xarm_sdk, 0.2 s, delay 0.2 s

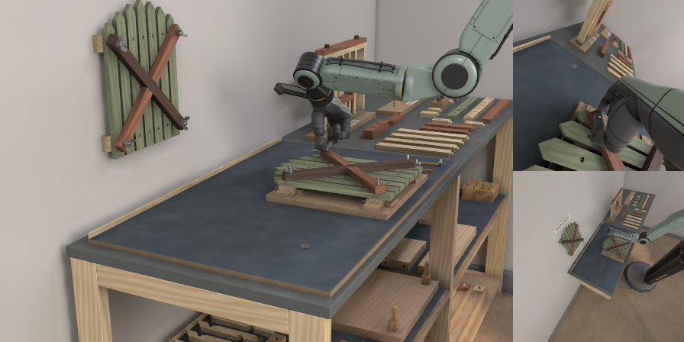R 608 -83 76, 0 0 -100, -15 -99 0, 6, tips 19 38 129, 24 74 130, 8 52 86, -14 49 75. Base. Camera -33 1626 580, 43 -86 -29, -90 -44 -2
arm.set_servo_cartesian([608.1, -83.3, 76.4, 179.9, -0.1, -8.5])
arm.set_gripper_position(46)
arm.move_thumb(19.5, 37.9, 128.7)
arm.move_index(24.1, 74.1, 130.3)
arm.move_middle(7.7, 52.3, 85.5)
arm.move_ring(-13.7, 48.6, 75.4)
base.move(0.0, 0.0, 0.0)

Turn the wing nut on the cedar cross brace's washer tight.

arm.set_servo_cartesian([607.5, -84.9, 83.1, 180.0, 0.0, 19.2])
arm.set_gripper_position(0)
arm.move_thumb(23.0, 44.0, 126.2)
arm.move_index(24.7, 69.0, 127.9)
arm.move_middle(7.7, 52.3, 80.1)
arm.move_ring(-13.7, 49.7, 70.5)
base.move(-0.1, 0.0, 0.0)
